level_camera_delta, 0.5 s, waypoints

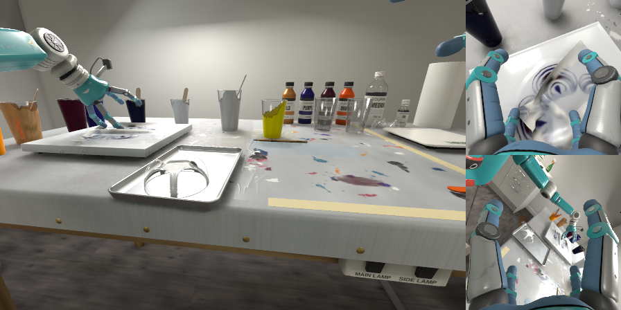R 216 -110 242, -98 17 -5, -5 -1 100, 126, tips 0 -73 123, 72 0 123, 0 72 123, -72 0 123. L -339 78 631, 38 72 58, 86 -50 6, 116, tips 0 65 123, 65 0 123, 0 -65 124, -70 0 122. Camera 901, 0 32 95, 100 0 0

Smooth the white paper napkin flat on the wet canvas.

R499500500 L500463496499498500510t500508500i507500500m500489498r496500500
